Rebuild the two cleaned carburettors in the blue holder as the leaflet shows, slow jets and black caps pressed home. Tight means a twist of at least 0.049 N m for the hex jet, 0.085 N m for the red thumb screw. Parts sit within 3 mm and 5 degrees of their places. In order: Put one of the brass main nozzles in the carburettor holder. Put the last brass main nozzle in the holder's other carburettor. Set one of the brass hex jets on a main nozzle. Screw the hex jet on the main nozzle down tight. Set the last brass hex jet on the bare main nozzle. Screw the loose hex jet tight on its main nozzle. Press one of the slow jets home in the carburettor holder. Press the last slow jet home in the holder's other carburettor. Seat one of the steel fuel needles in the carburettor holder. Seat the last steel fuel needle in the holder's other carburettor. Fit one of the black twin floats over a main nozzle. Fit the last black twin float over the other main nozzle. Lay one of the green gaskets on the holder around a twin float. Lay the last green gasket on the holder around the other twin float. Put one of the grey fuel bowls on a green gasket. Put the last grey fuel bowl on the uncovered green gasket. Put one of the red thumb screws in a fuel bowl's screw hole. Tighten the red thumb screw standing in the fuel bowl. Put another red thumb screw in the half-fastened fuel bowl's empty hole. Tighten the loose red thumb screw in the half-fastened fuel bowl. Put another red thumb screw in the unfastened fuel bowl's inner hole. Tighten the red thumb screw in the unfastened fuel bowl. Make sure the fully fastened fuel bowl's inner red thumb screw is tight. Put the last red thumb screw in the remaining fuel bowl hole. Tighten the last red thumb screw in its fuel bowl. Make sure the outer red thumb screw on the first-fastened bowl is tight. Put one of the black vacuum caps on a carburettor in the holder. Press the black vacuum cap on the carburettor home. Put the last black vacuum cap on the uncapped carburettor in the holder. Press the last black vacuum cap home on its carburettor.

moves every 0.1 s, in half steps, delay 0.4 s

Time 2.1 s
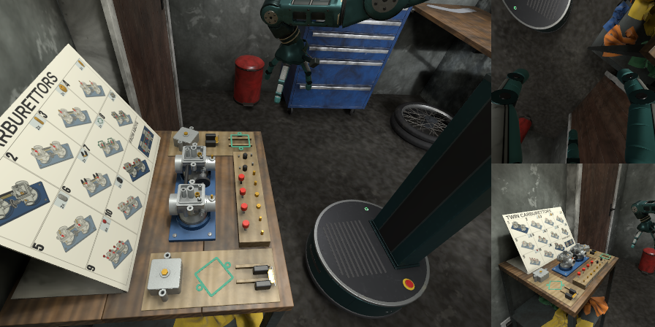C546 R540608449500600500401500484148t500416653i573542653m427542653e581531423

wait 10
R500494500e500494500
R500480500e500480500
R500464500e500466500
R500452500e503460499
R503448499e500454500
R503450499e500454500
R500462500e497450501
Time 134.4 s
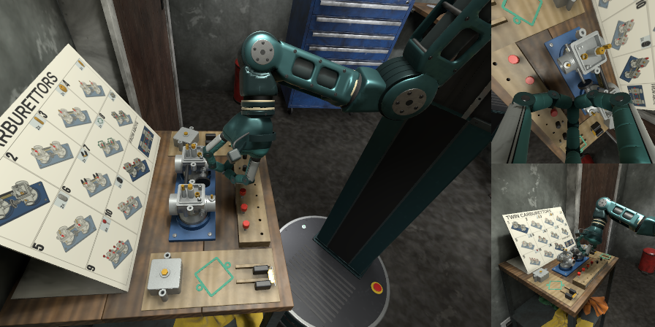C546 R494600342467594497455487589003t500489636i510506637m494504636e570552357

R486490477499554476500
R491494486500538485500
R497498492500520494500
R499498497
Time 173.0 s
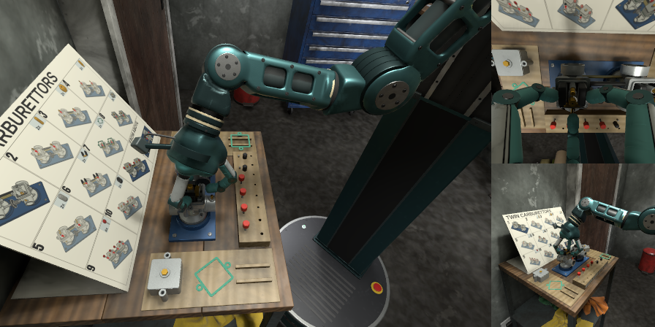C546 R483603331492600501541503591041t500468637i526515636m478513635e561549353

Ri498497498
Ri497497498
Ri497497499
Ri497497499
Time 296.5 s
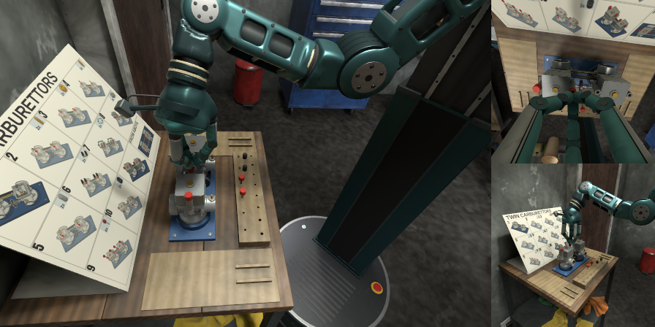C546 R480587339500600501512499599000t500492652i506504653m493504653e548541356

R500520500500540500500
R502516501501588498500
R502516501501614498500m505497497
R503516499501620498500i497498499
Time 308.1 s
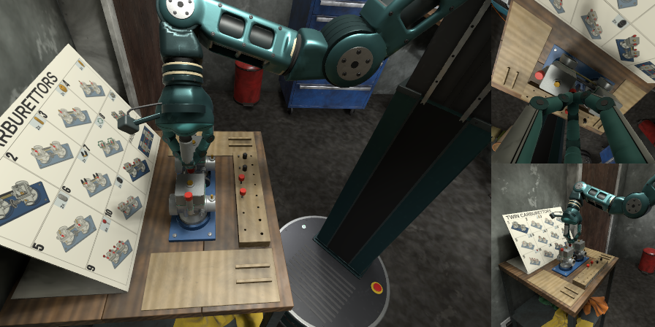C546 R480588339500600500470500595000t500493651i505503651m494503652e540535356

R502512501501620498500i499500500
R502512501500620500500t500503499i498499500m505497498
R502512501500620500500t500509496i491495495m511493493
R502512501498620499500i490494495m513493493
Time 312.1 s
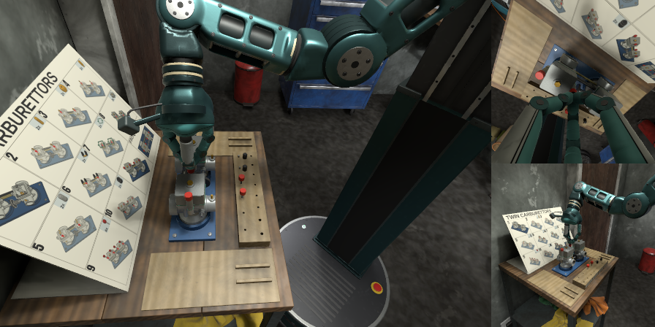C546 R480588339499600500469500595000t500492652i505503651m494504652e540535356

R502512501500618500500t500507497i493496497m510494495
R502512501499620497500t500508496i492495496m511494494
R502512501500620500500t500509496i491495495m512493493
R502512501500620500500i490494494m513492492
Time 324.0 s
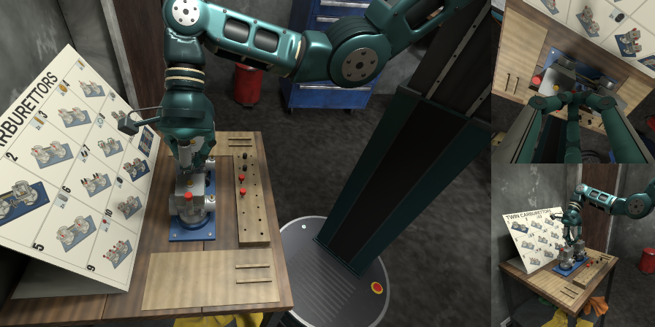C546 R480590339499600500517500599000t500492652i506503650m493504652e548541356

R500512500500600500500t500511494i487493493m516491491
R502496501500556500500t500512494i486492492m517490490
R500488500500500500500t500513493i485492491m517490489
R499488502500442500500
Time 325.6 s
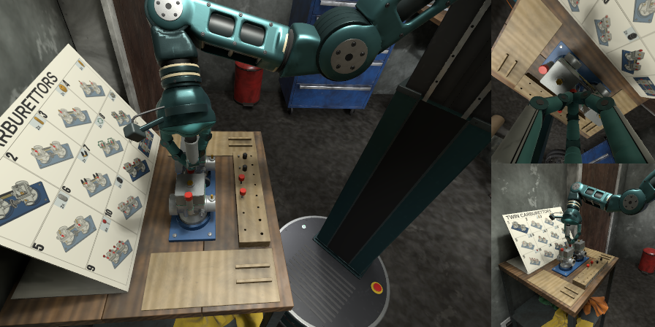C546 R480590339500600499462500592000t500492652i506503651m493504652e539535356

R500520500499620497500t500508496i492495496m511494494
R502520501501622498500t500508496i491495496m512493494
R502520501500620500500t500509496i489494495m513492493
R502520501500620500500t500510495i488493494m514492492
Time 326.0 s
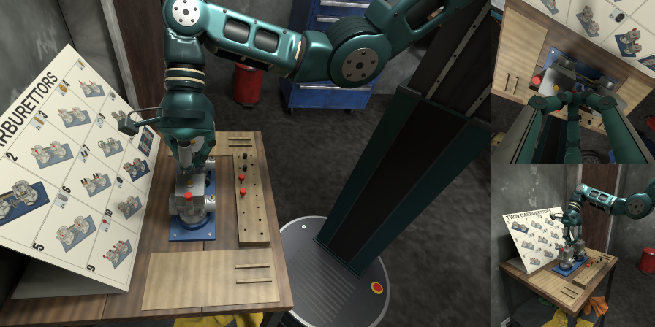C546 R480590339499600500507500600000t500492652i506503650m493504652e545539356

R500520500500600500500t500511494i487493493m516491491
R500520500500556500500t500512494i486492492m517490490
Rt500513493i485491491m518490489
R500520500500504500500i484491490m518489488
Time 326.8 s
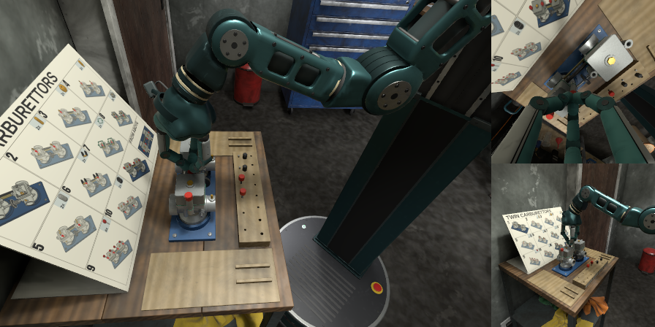C546 R480590339499600500594501533000t500493652i505503650m493504652e560548352

R499508502t500517490i480488486m523487483
R499492502501500498500t500518489i479488485m524486482
R499486502501470498500i478487484m524486481
R499486502500426500500m524486482
R503494503500394500500i479488484m523487482
R501496503499384502500i478487483m524486481
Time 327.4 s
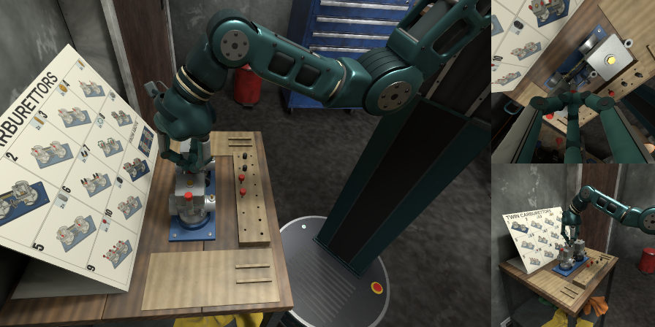C546 R480590338500600500594500533000t500493652i505503650m494504652e560548352

R498500499497382501500t500519488i477487482m525486480
R496500499498382499500i476486482m525485480
R496500499500382500500
R498500499500384500500i478487483m524486481
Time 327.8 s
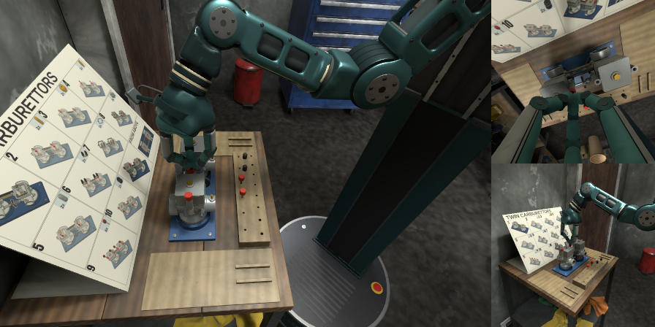C546 R481588339500600501557499582000t500493652i505503651m494503652e554545355

R500512500498416499500t500512493i485491490m517490488
R500528500t500505496i493496495m509495494
R500528500500524500500t500500499i499500499m502499498
R500524500502576501500
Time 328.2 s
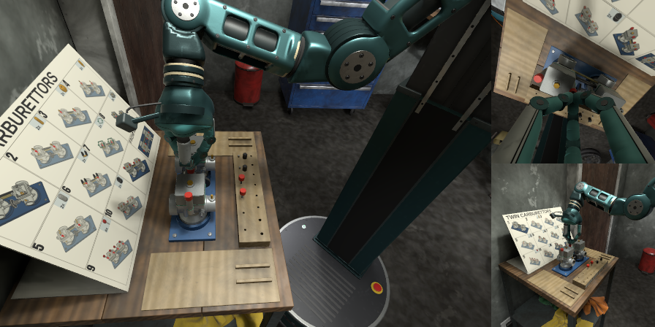C546 R480588339500600501478499597000t500493652i505503651m494503652e542537356

R500522500501608498500
R500520500499618497500t500503499i498499500m504498499
R502520501500622500500t500511494i488493493m514492491
R503520499500622500500t500519489i480488486m523486483
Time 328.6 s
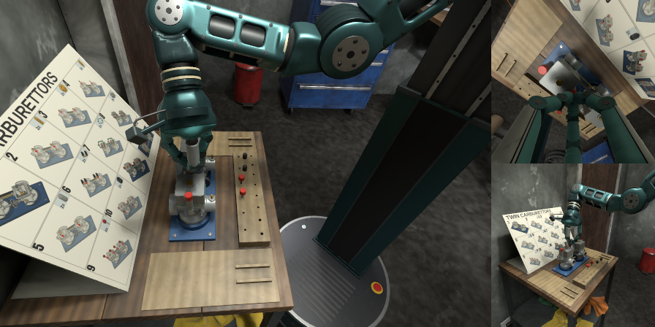C546 R480590339499600500483500599000t500491652i506503650m493504651e543537356

R503520499500620500500t500520488i477487484m526485481
R500518500500618500500
R500506500500588500500
R500490500
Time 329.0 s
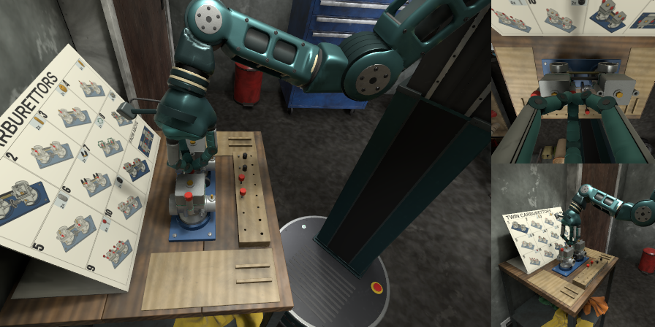C546 R480590339500600500560500580000t500492651i505503649m493504651e555546355

R499486502500480500500t500520488i477487483m526485480
R499486502500426500500m525486481
R501494503500394500500m525485480
R499496502499384502500
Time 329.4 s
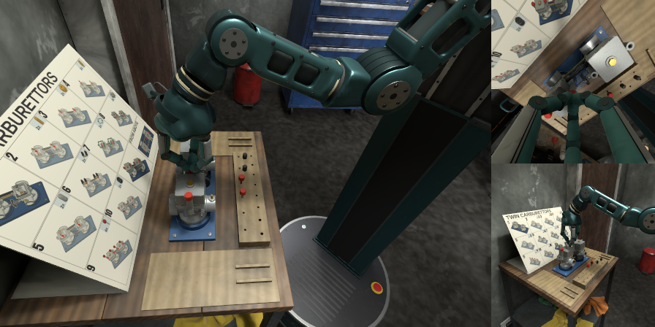C546 R480590338500600501594500534000t500493651i505503650m494503651e560548352

R498498499497384501500
R496500499498384499500
R496500500500384500500
R497500501500384500500t500518489i478487483m524486481
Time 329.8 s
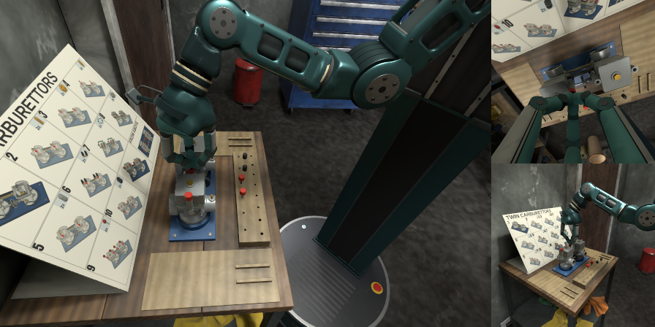C546 R481588339500600501556499583000t500493651i505503650m494503652e554545355

R500512500498416499500t500512493i485491490m517490488
R501528498498460499500t500505497i493496496m509495495
R501528498500522500500t500500499i500500499m502499498
R500524500502576501500m502499499
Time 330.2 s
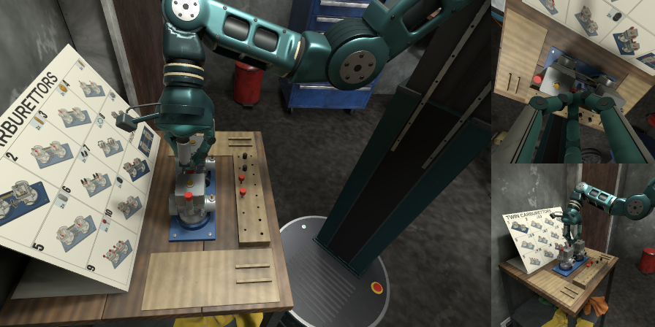C546 R480588339500600500478499598000t500493651i505503650m494503652e542537356

R500522500501610498500i499499499
R501522498501620498500t500507496i492496496m508495496
R501520498500620500500t500515492i483490489m517490489
R501520496500620500500t500520488i477487482m524486482
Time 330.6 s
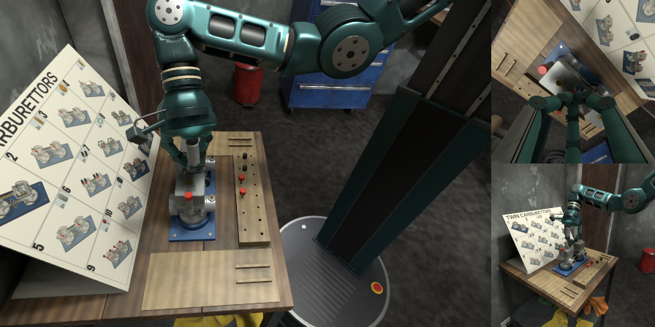C546 R480590339499600500483500598000t500491651i506504650m494503650e542537356

R501520498500620500500i477487483m524486483
R500520500500620500500
R500520500499588502500
R500520500499544502500i477487483
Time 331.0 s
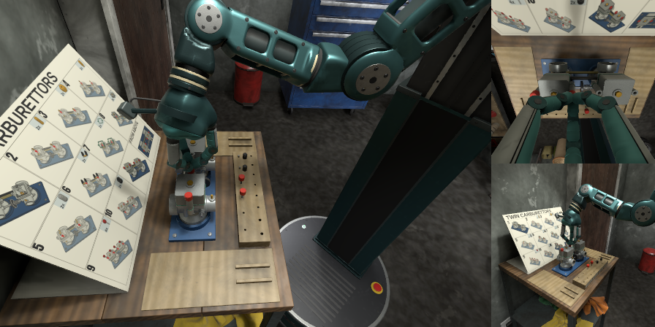C546 R480590339500600501560500580000t500492651i505503650m495503650e555546355

Rt500519489
Rt500520489i476486483m524486483
R500518500
R500510500t500515491i481489487m520489487
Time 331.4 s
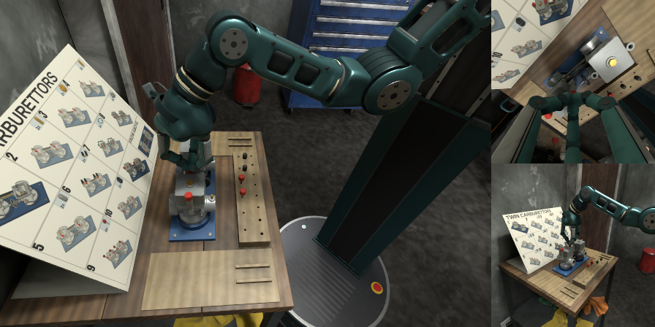C546 R480590339499600500594501534000t500493651i505503650m495503650e560548352

R500496500501500498500t500503496i494496495m506496495
R500492500501470498500t500492500i507504501m493504501
R500492500500426500500t500490501i510506502m490506502
R501496503500394500500
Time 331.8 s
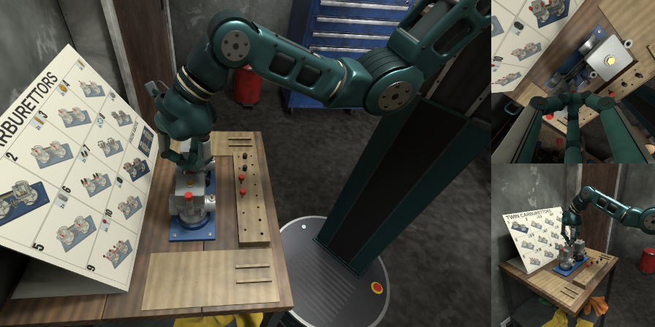C546 R480590339499600500594501533000t500493652i505503650m495503650e560548352

R499500502498384499500
R497502501498382499500
R496504499497382501500
R496506499499382502500
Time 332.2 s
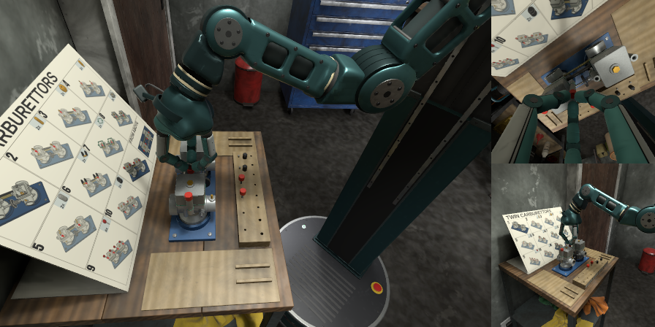C546 R480589339500600501572499569015t500484652i514508652m487508652e557547354

R498506499500386500500
R500508500500416500500
R500514500498460499500
R502514501
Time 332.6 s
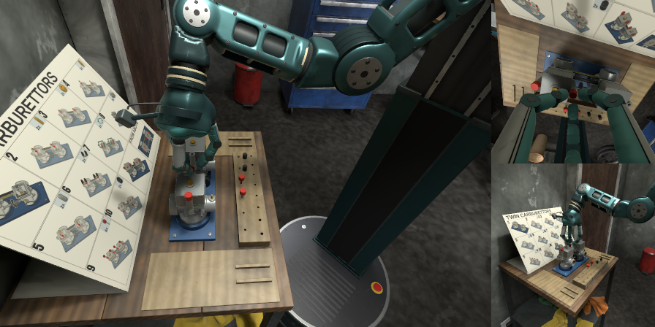C546 R480590339500600500508500600019t500482652i516509652m485509653e549542356

R500508500500500500500
hold
hold
Ri499499500m501499500
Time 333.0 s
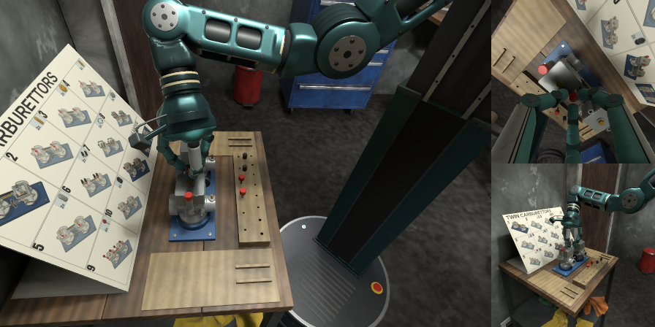C546 R480592339500600499461501592019t500482652i516509652m485509653e539534356

Rt500504500i496498500m505497500
hold
Rt500504500i496497500m505497500
Rt500504501i499500500
Rt500501499i497498498m503498498
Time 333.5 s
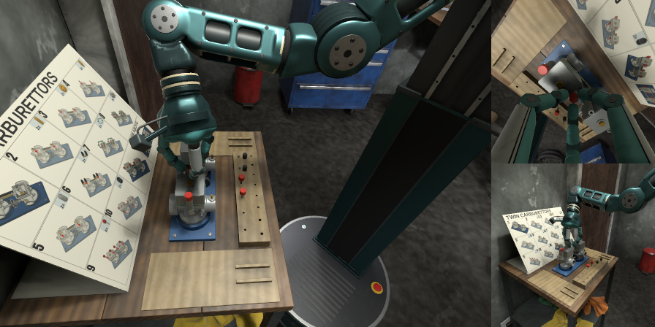C546 R480592339500600499461501592016t500483652i515508653m486508653e539534356

Rt500510494i485491490m515491490
Rt500519488i474485481m526485480
R500502500502502501500t500523486i469482476m530483475
R500500500502534501500
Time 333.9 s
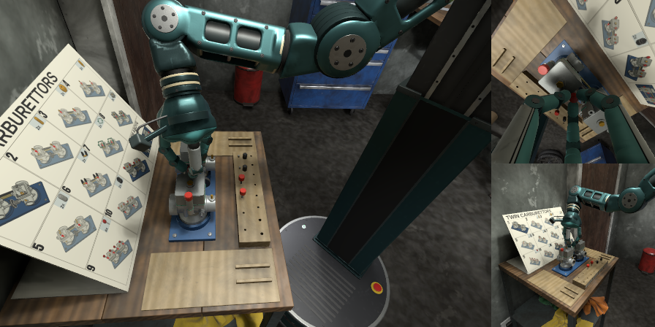C546 R480592339500600499461501592011t500487653i513508653m488507653e539534356

R499500502500576500500i470483477m529483477
R499500502500608500500
R499500502500616500500
R501500503500618500500
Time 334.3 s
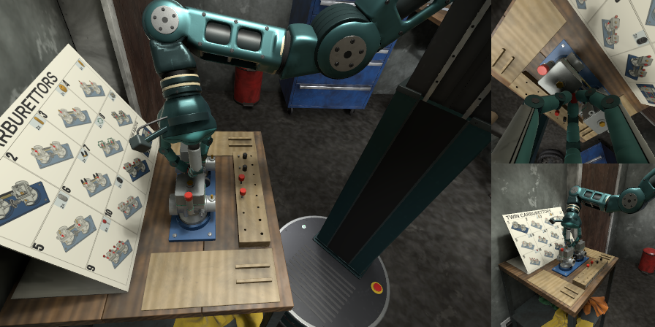C546 R480592339500600500468500595007t500489651i512507652m490505652e541536356

R501500503502618501500
R501500503502620501500
R502502501501618503500
R500500500501586503500
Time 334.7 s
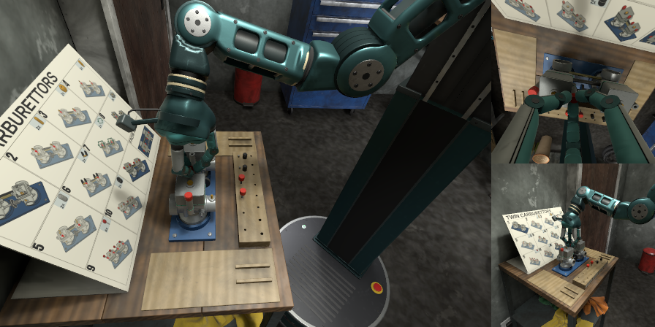C546 R480592338501600500543500590007t500489651i511506651m490506652e553544356

R499500502501542503500
Rm526485479
hold
Rt500521488i473484480m523486482
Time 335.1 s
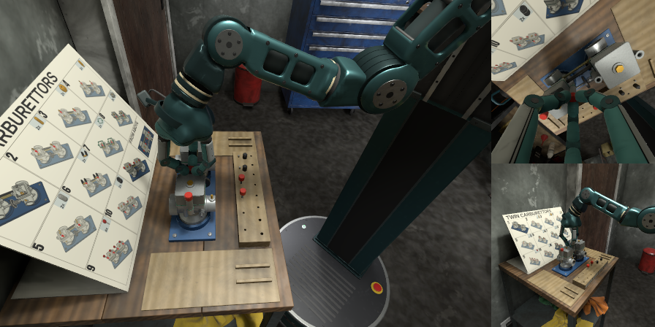C546 R480592338500600500593500537006t500487651i511507652m492505651e561548352

Rt500510495i487492493m511493493
Rt500499500i500500501m501500500
Ri501500500m499500500
Rt500499500i501501500m499501500
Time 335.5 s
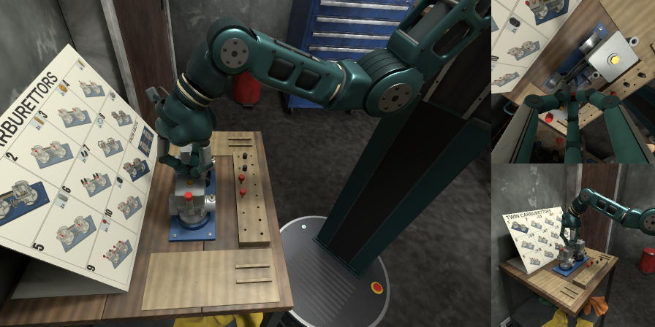C546 R480592338499600500595501533007t500488651i512507652m492505651e561549352

Rt500499499i501501499m499501499
Rt500499499
R499502502t500499499m500500499
R500502500500498500500
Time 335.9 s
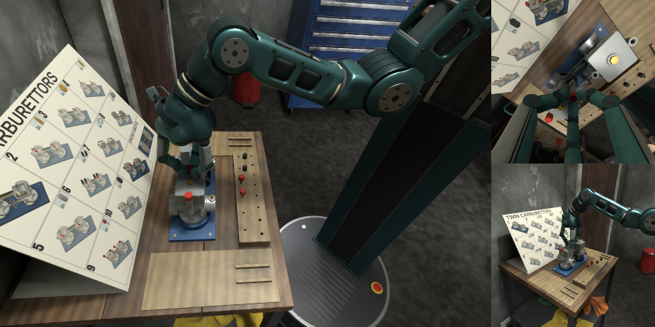C546 R480592338499600500595501532011t500485652i513508653m490506652e561549352

R500502500500468500500
R501502503501424498500t500501500
R499500502501394498500
R499500502500384500500
R498502499498382499500
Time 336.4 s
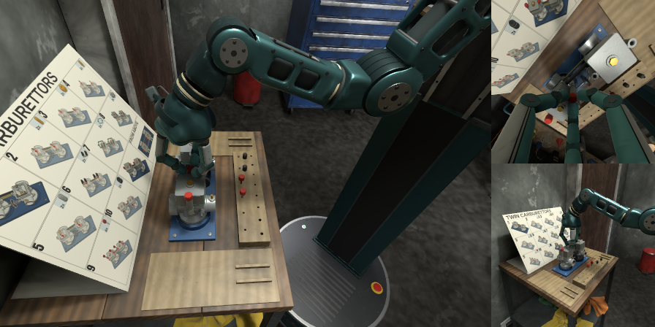C546 R480592338499600500594500534014t500484651i514508652m489507651e561549353

R498502499498382499500t500501501
R500500500500382500500t500501501
R500500500500384500500
R500502500500416500500
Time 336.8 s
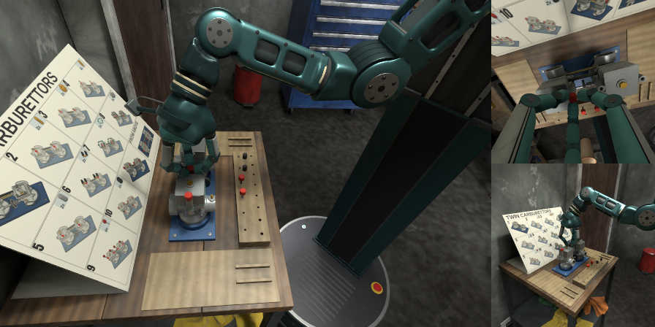C546 R480592339500600501548500588013t500484651i514508652m489507651e552544356

R500502500499460497500
hold
R500502500500500500500t500499500
Rm501499500
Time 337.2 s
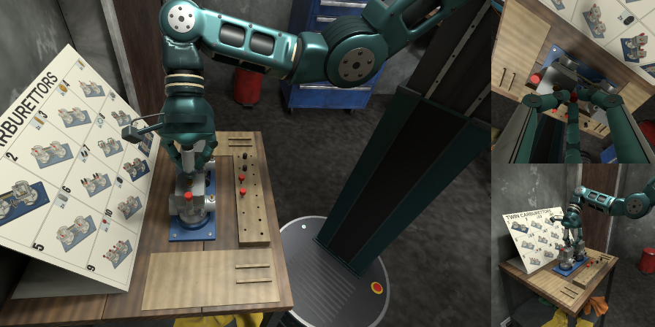C546 R480592339499600500470500595013t500486652i514508652m488507651e540535356

Rt500499501m499501501
Rt500502501i496498500m498501501
hold
Ri501500500
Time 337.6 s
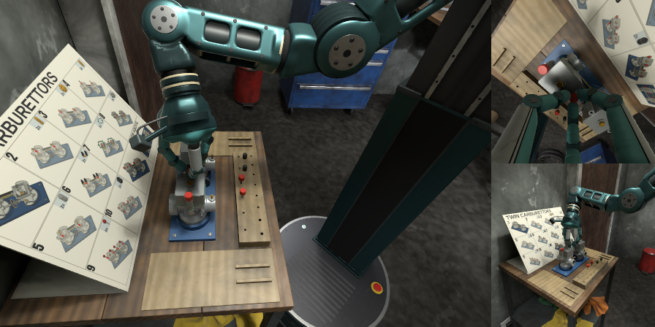C546 R480592339500600499461501592013t500486651i514508652m488507651e539535356

Rt500505497i491495495m509495496
Rt500514491i480488486m520488487
Rt500522486i470483477m528484478
R499500502502532501500t500518489i475485482m523487483
R497500501502578501500t500514492i479488486m519489487
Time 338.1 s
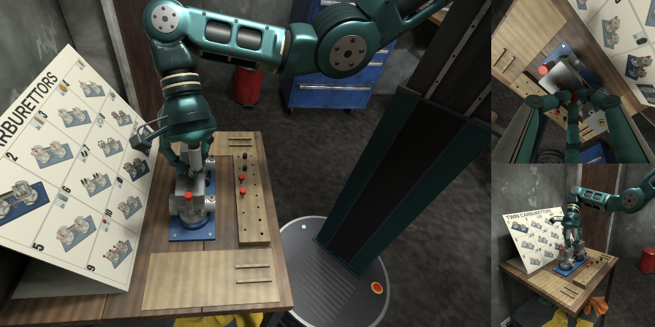C546 R480592339500600499461501592013t500487652i514508653m487508652e539534356

R497500501500608500500t500516491i477487484m520489486
R499500502500618500500t500518489i475485482m523487483
R499500502500618500500t500520487i472484478m526485480
R497500503501620503500t500521487i471483477m524486481
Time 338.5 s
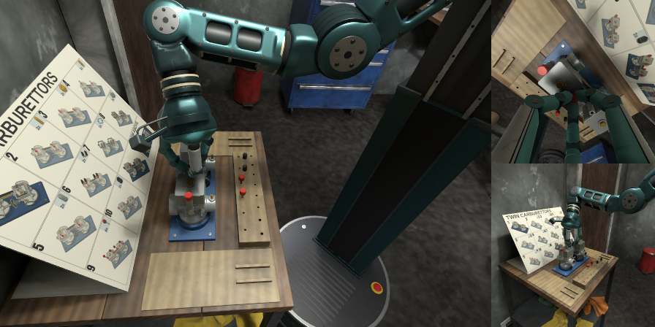C546 R480593339500600500474500597007t500489651i512507651m490505650e543538356

R497500503501620503500m523487482
R499500504502618501500i471483477
R498500506501586503500
R495500507501542503500i471482477m521488484
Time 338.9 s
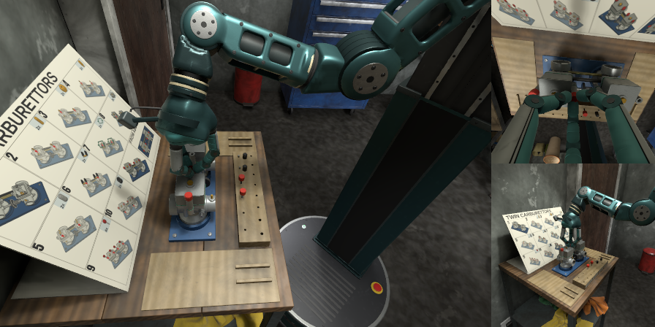C546 R481593338501600500543500590007t500489651i513507652m492505650e553544356

Ri470481476m517490487
R494500510i470481476
Rt501519488i473482479m515492489
R494500510502502501500t500509495i487491492m507496495
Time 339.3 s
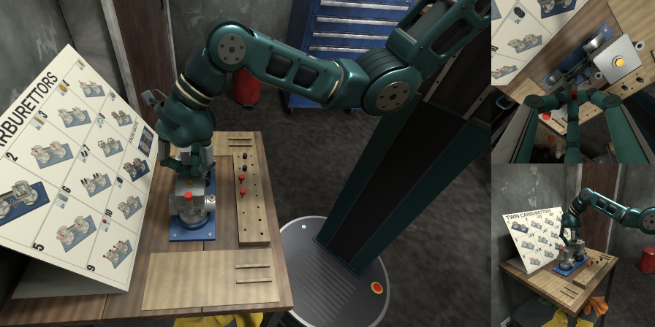C546 R481592337500600500594500534004t500488651i513508652m496502648e561549352

Rt500499500i500500501m501500500
Ri501500500m499500500
Rt500499500i501501500m499500500
Rt500499499i502501499m500500499
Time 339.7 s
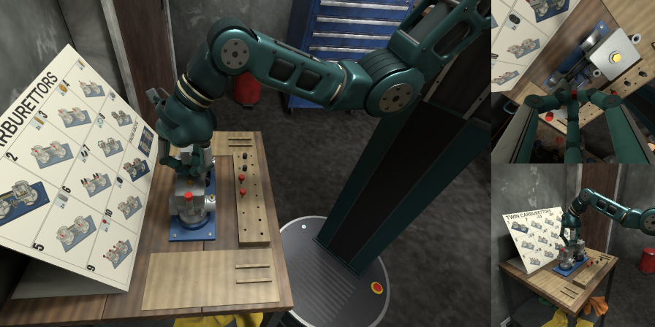C546 R481592337500600499594500533005t500488651i513508652m495503648e561549352

R498502506t500498499i503502499m500500498
Rt500498499i501501500
hold
R499490502
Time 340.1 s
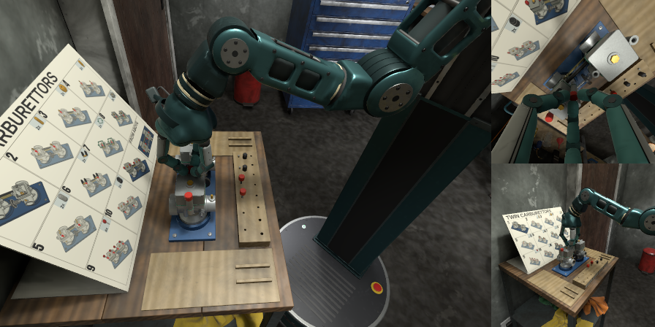C546 R480592338500600500595501532011t500485652i515509652m491505650e561549352

R501474503
R514472503500490500500m502499499
R535484505500480500500t500499501i501500500m496502502
R562502506501466498500t500498501m494504503
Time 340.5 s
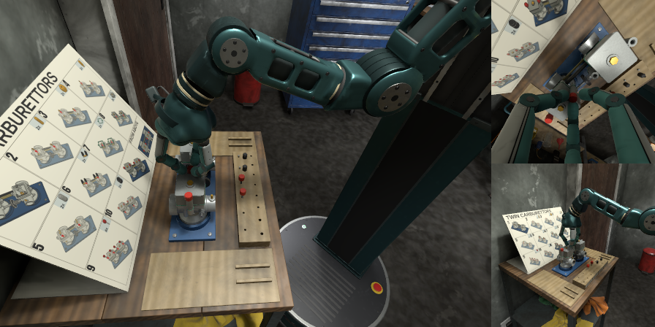C546 R480592338500600500595500532015t500483650i517510652m490506649e561549352

R583514507501454498500t500497502m493504504
R590536508500450500500
R584560510500452500500m497502502
R568568508498462499500m498501501
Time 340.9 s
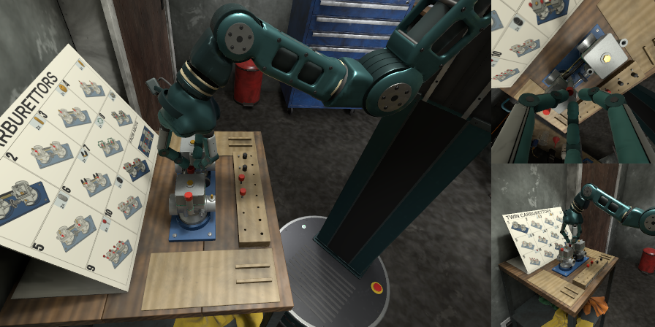C546 R483588339499600500593501538014t500483651i516509652m491505648e563549353

R549562507499472497500
R529548503501484498500
R513536501
R503522499500498500500
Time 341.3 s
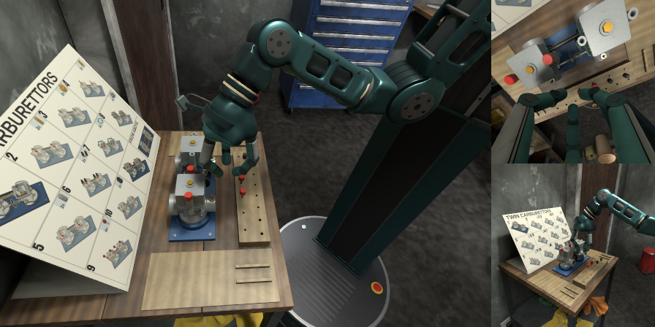C546 R502597341499600500573500568022t500480653i517510652m484509652e581555356

hold
hold
hold
hold
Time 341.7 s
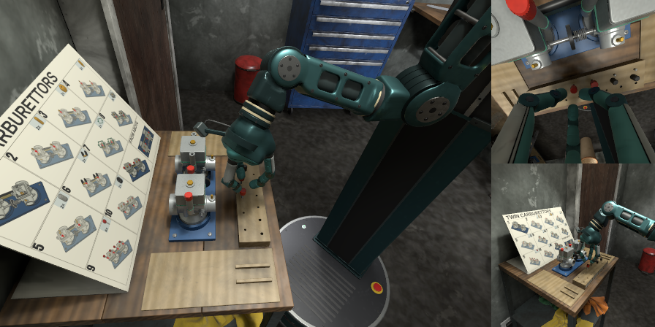C546 R507606342500600500566500575023t500480653i517510652m483510652e584556356

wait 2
R499512502
R499524504
R499530502
R500524500
R500514500
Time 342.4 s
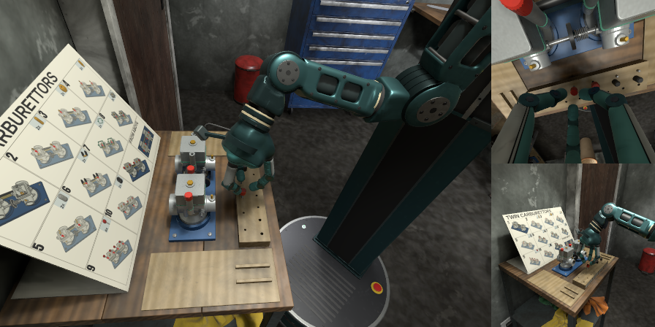C546 R507607342500600500566500576023t500480653i517510652m483510652e584556356

R500506500
hold
hold
Rt500503500i498499500m502499500
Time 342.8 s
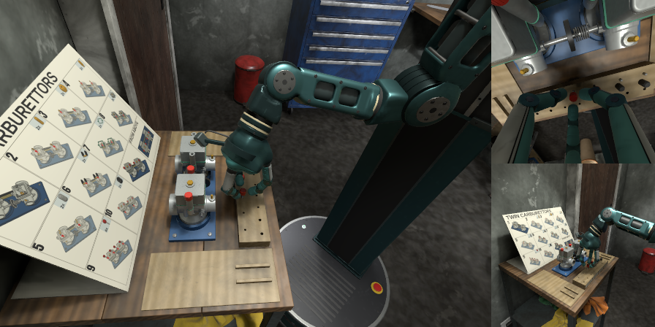C546 R507612342500600500566500576023t500480653i517510652m483510652e584556356

Rt500505500i496498500m504498500
Rt500505500m504497500
Rt500505500i496498500m504497500
Rt500505500i496498500m505497500
Rt500505500i496498500m505497500
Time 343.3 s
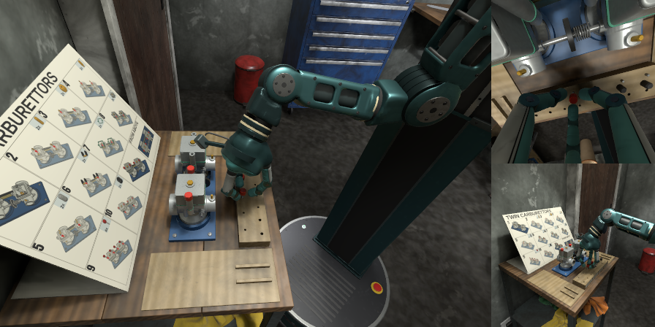C546 R507612342500600500566500576021t500482653i516509652m484509653e585556356

Rt500502499i498499499m503499499
Rt500505497i494497497m506496496
R500500500t500507496i492495495m509495494
R500490500
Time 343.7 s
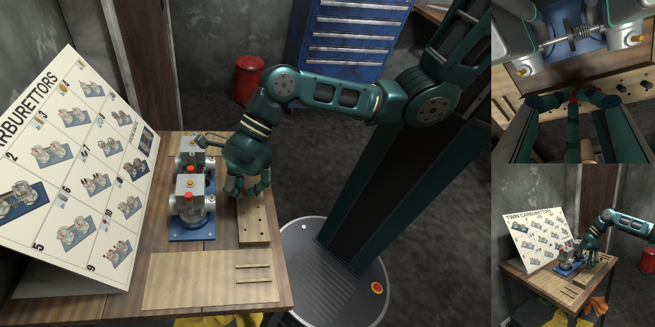C546 R507612342500600500566500576011t500487653i513507653m488507653e585556356

R500480500
R500470500t500506497
R497462501
R485452505500488500500
